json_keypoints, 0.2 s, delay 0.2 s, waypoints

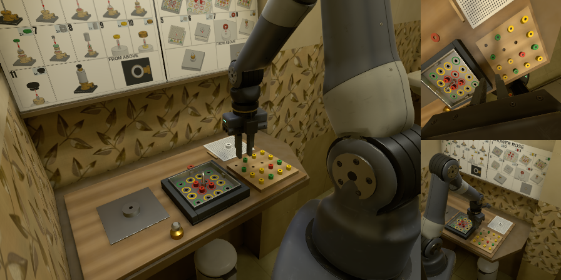R 353 -191 117, 0 0 -100, -66 -75 0, 21. Base. Camera 109 390 492, 46 -75 -47, -87 -50 -5
{"arm": {"points": [353.8, -191.2, 236.6, 366.9, -175.2, 116.6, 339.9, -206.2, 116.6]}, "base": [0.0, 0.0, 0.000]}

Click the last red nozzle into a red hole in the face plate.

{"arm": {"points": [311.1, -262.6, 216.1, 323.6, -247.2, 96.0, 296.5, -278.2, 96.2]}, "base": [0.0, 0.4, 0.000]}
